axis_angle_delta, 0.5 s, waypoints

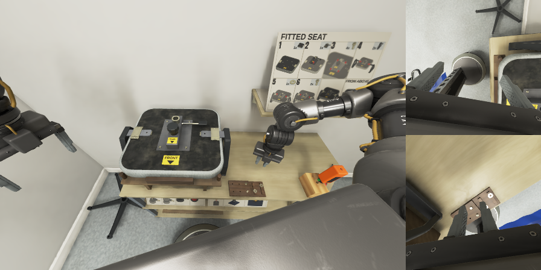R 360 -376 164, -1 0 -100, -64 -77 1, 26. L 378 314 453, -11 12 -99, 81 -56 -16, 110. Base. Head -15 50. Camera 125 -20 754, 62 -17 -77, -26 -97 0

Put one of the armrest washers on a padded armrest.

right position: -6.4 -1.8 -10.5; rotation: 0.00 -0.01 1.00 23.9
left position: 0.0 0.0 0.0
base: 0.0 0.0 0.0
